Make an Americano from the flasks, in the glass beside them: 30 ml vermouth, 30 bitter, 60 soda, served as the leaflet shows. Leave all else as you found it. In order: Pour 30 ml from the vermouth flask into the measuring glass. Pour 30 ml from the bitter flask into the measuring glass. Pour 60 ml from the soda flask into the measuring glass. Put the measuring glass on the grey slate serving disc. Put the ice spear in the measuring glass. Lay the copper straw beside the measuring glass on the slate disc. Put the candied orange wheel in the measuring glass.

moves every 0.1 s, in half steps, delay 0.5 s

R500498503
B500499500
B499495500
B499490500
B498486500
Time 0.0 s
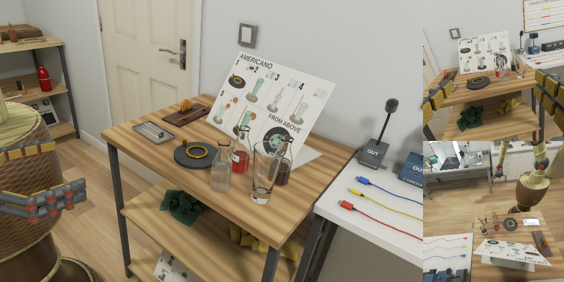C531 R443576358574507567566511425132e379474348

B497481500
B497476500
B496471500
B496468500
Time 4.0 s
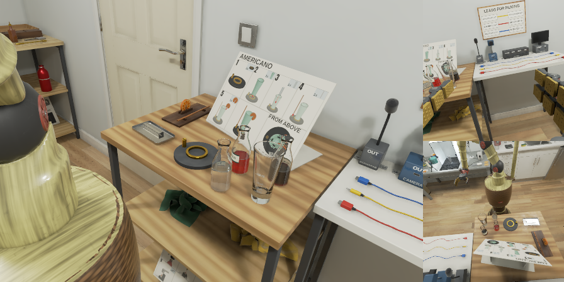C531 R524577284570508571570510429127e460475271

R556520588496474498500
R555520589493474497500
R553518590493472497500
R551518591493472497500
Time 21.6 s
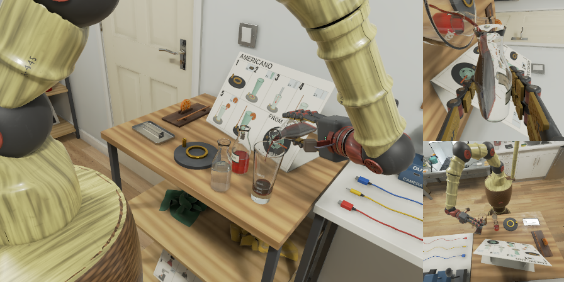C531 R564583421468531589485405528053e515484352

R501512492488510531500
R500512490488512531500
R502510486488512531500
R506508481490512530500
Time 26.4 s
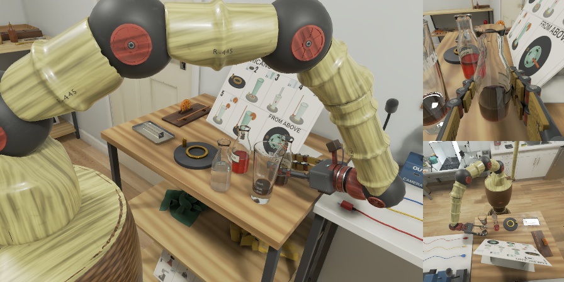C531 R560613423439531573577500564053e532515361

hold
hold
hold
hold
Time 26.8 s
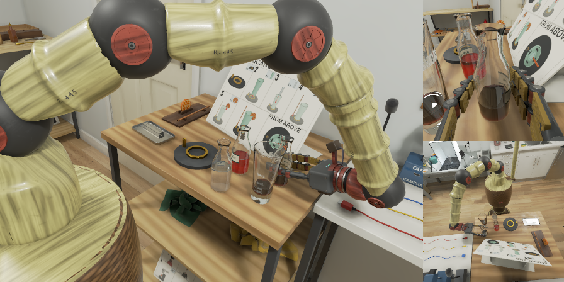C531 R560614423439531573577500564069e532515361

R503492490
R514486478
R531478460
R542470449499498498500
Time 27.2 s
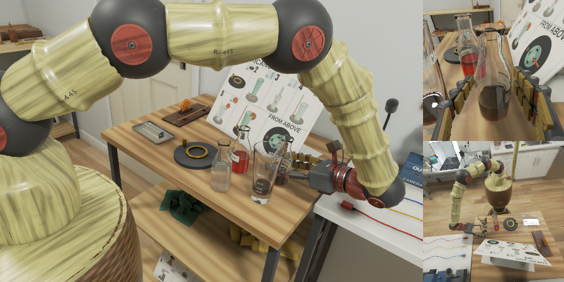C531 R560614423439531573577500564072e532515361

R547452456493490490500
R543432471483480480500
R530418500476468470500
R517412520473458463500
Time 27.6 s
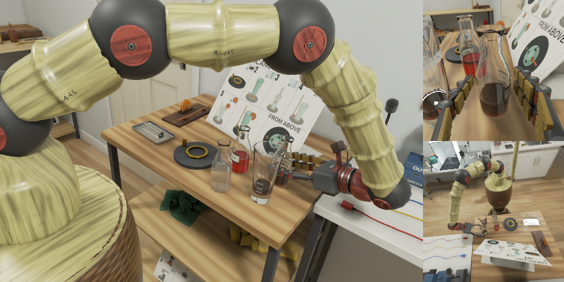C531 R565611417439531573577500564072e533515358

R507418530475452462500
R501426529477450462500
R493438527481448464500
R488440528486446463500
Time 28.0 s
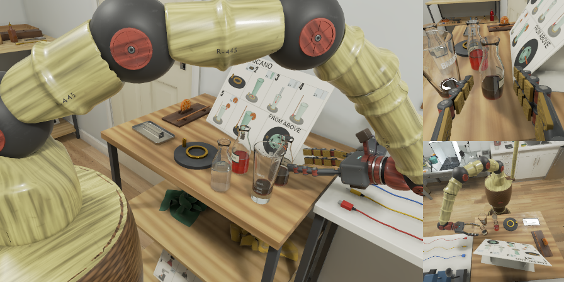C531 R573597413434549558565497576072e532508358

R481448529488442467500
R477452529489440468500
R472460530490440473500
R468464531492438476500
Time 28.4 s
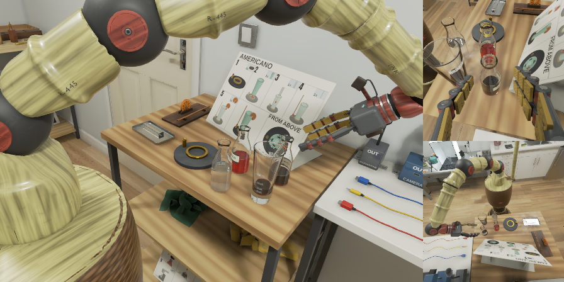C531 R574585418436571529538497593072e524496371

R465470530493438480500
R464474529493436483500
R460478527492436486500
R458484528492436489500
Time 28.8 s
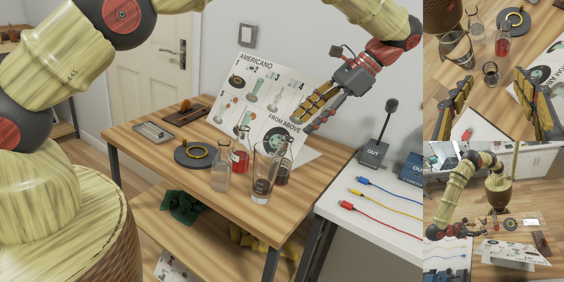C531 R569575425450587494491501600072e514486383

R456488527491436491500
R454494526489436495500
R452498522488436497500
R451504521486438498500
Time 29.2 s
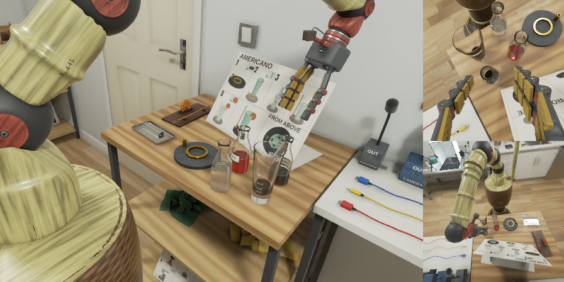C531 R562570431469590471447510585072e502478393

R451508521483438497500
R450512519480438500500
R450518516477438499500
R452522515477440499500
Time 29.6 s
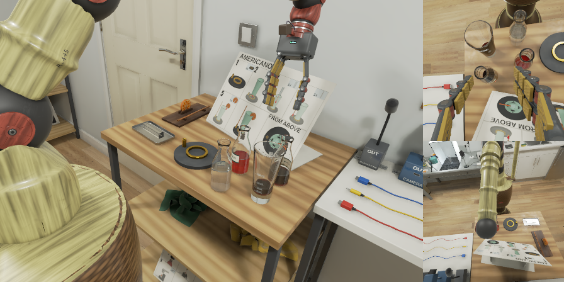C531 R553570436491588453415518550072e490472400

R451528511474442499500
R451530508473442497500
R455536506470442497500
R455540503469444495500
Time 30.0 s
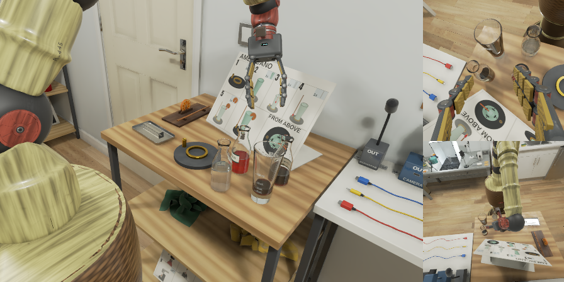C531 R544573440513581443403523511072e477469406

R457546502468446494500
R459550498469446491500
R460558492467446489500
R460564489469446488500
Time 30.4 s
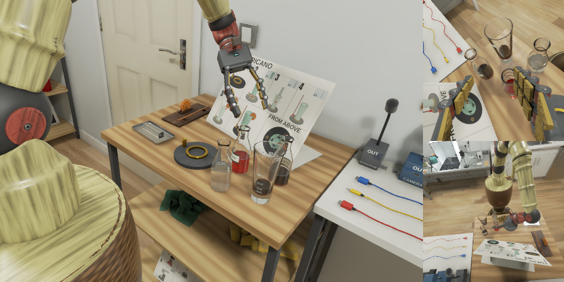C531 R534580443540568439409522465072e466469412

R462570488469448485500
R467570485472452486500
R475554486479464488500
R485534489487476492500
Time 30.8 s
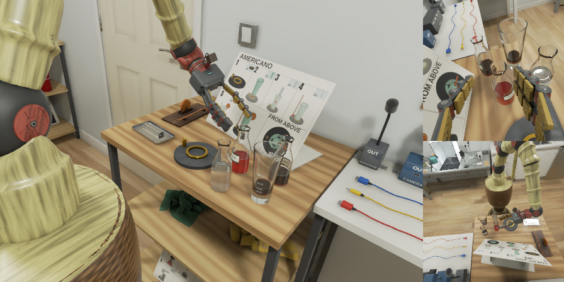C531 R524593443570548448436512424072e456474419

R494514495
R498504494497498500500
R500496497
hold
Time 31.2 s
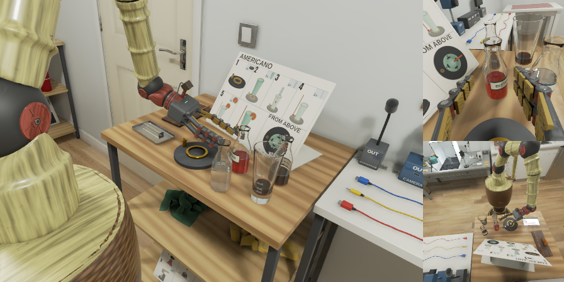C531 R517606442588532465463501407072e448486427

hold
Re506496518
hold
hold
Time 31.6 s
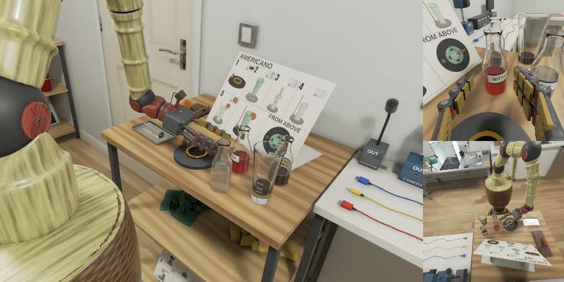C531 R517608441589531467465500406072e447489429

R508500494
R516502488
R531506482
R540508481
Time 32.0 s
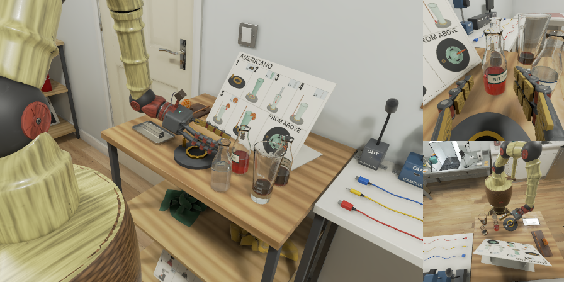C531 R517608441589531467465500406072e447488430

R544510478
R540510481
R537510483
R534508485
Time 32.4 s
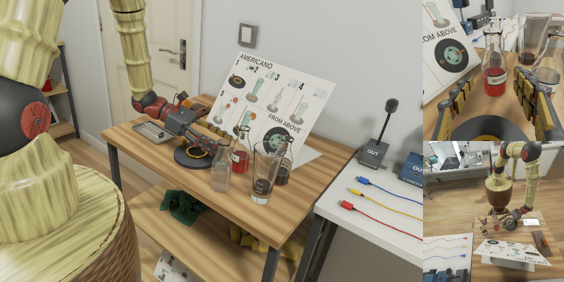C531 R521609439589531466465500406072e450489429

R526506488
R516502491
R506500495
R502498496
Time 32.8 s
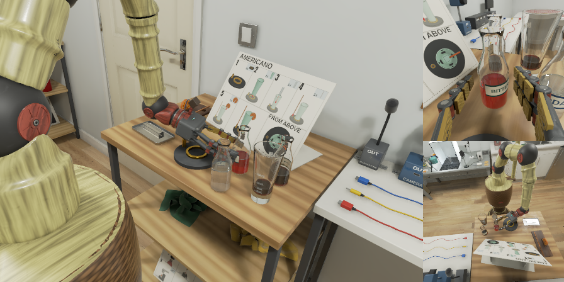C531 R530612436589531466465500406072e457491429

R500498497e507500510
hold
Re503500510
hold
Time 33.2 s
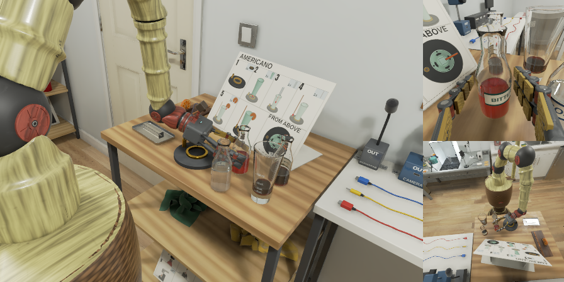C531 R533613435589531467465500406072e460492428

R500496497500500500460
R500496497500500500460
R500496497500500500460
hold
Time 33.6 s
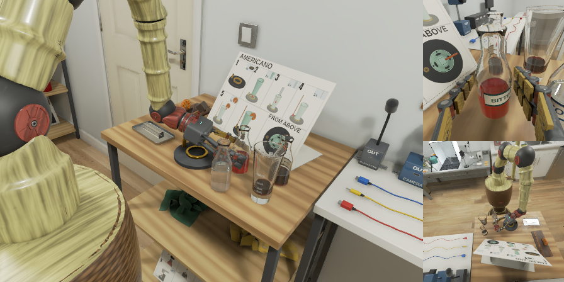C531 R533613435589531467465500406072e460492428

R500498497501500502460
R500498497501500502460
R500498497502500499460
R500498497502500499490
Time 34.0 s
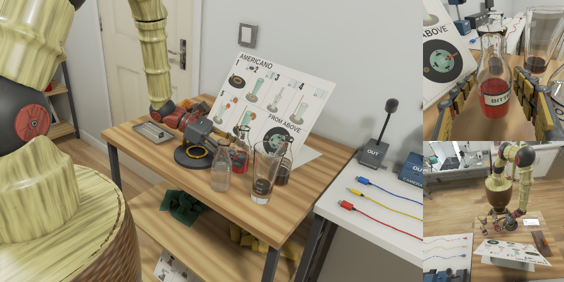C531 R533613435589531467465499406070e460492428

R500498497500500500490
R500498497500500500490
hold
hold
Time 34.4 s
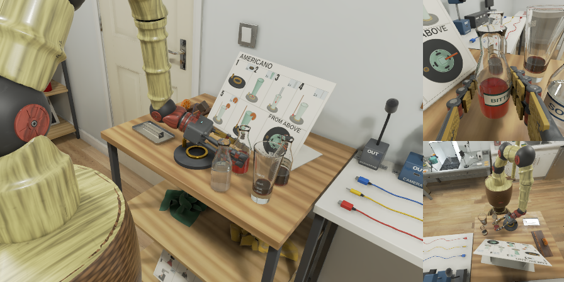C531 R533613435589531467465500406055e460492428

hold
hold
R500490497
R500480497
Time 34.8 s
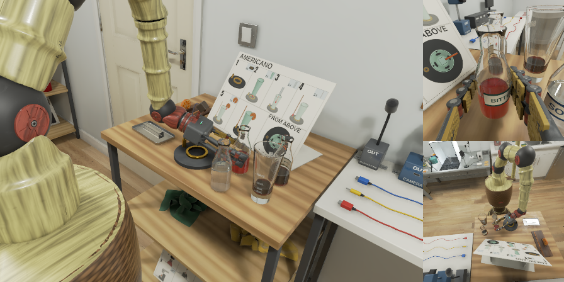C531 R533613435589531467465500406055e460492428

R500460497
R499442496500500500500
R499422496498500501500
R498410494494500502500
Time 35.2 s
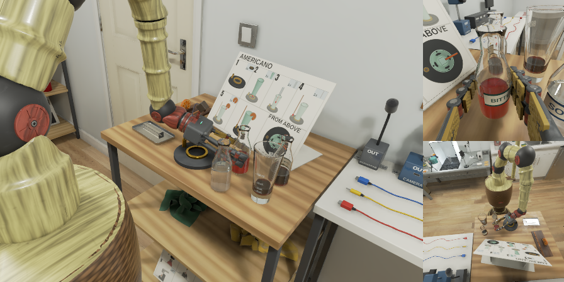C531 R533612435589531467465500406055e460492428

R497402490492500503500
R497400482492502503500
R496398474491502504500
R494402465488502504500
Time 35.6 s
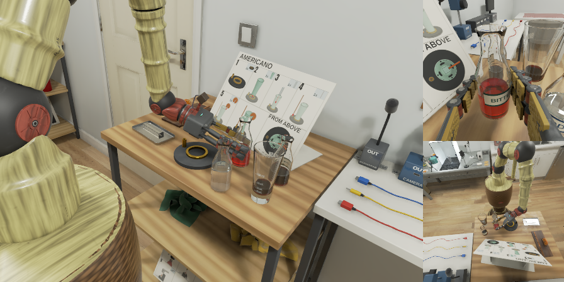C531 R533600434589531467466499406055e458483423

R491406454488500504500
R489412444486500505500
R485420432486502505500
R485432422485502506500
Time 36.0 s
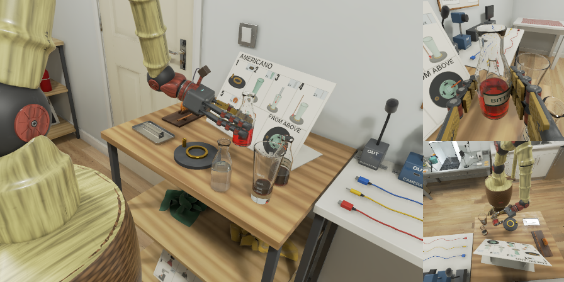C531 R532580430588532465466491406055e454467411

R484450413483502507500
R481468405483502507500
R478494402482502506500
R478518405482502506500e505496489
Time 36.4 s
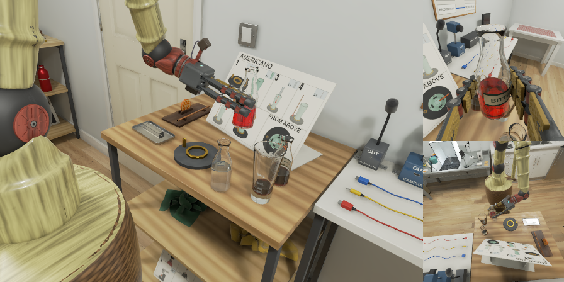C531 R530564420587532463467482407055e449453394

R482544417481502509500e517514520
R485566429483502507500e528528542
R489582444485502506500e539548563
R491588460487500507500e544558577
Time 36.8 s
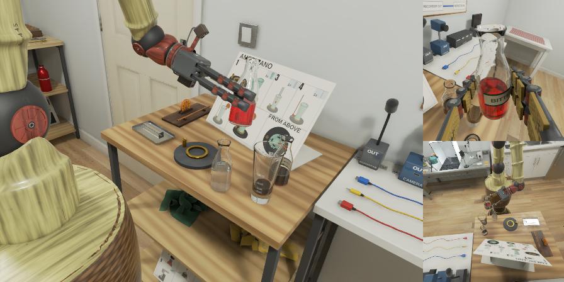C531 R525558401585532459468470410055e445446381

R493588473490500507500
R494584482492500506500
R496564488495500504500
R497538492497500502500
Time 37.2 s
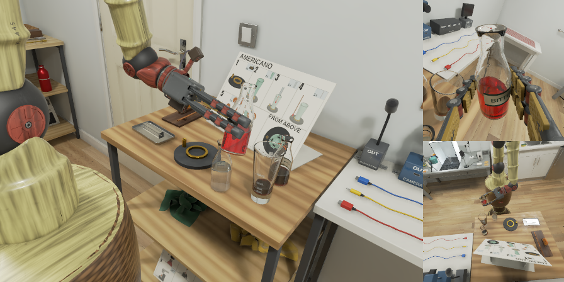C531 R522571386583531454469457415055e450451388

R498514494
R499502496
hold
hold
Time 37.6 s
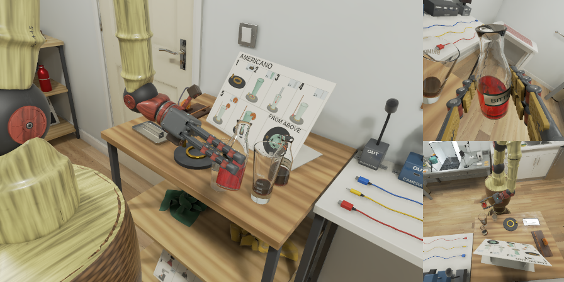C531 R521589383582530452470451418055e458465403

hold
hold
R502498496
hold
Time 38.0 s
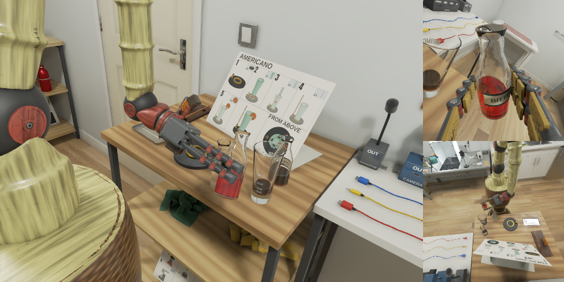C531 R521591382582531452471450419055e459466405

hold
R500496497
hold
R502496496500498500500
